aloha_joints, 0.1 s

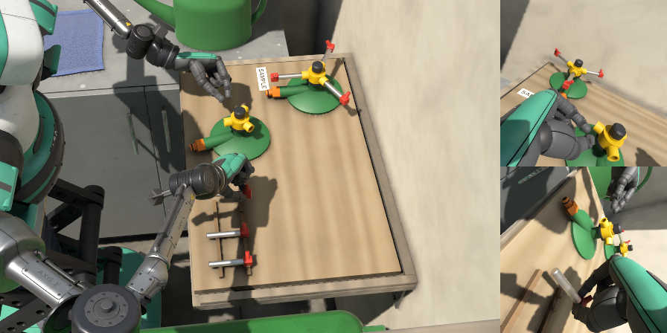R joints 98 46 -106 120 56 -36 -6, 473 -15 72, 51 -4 -86, 7 100 0, 3, tips 15 34 124, 16 59 125, 6 44 70, -10 40 62, -21 39 56. L joints 87 98 -110 139 -9 -27 158, 443 227 110, 47 -73 -50, -84 -54 0, 0, tips 16 -38 125, 16 -56 126, 6 -43 75, -10 -40 66, -21 -39 59. Torso joints 263. Base. Camera 436 -788 1191, 4 60 -80, 100 -6 1
[1.516, 1.715, -1.925, 2.432, -0.152, -0.468, 2.766, 0.00, 0.016, -0.038, 0.125, 0.016, -0.056, 0.126, 0.006, -0.043, 0.075, -0.010, -0.040, 0.066, -0.021, -0.039, 0.059, 1.713, 0.804, -1.842, 2.090, 0.980, -0.630, -0.102, 0.03, 0.015, 0.034, 0.124, 0.016, 0.059, 0.125, 0.006, 0.044, 0.070, -0.010, 0.040, 0.062, -0.021, 0.039, 0.056, 0.263, 0.000, 0.000, 0.000]

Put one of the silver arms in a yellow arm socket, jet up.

[1.512, 1.652, -1.966, 2.474, -0.216, -0.656, 2.853, 0.00, 0.015, -0.038, 0.125, 0.016, -0.055, 0.126, 0.006, -0.044, 0.075, -0.010, -0.041, 0.066, -0.021, -0.039, 0.059, 1.664, 0.636, -1.743, 1.999, 0.791, -0.873, 0.252, 0.00, 0.017, 0.052, 0.117, 0.019, 0.041, 0.118, 0.006, 0.044, 0.067, -0.010, 0.040, 0.059, -0.021, 0.039, 0.054, 0.263, 0.000, 0.000, 0.000]
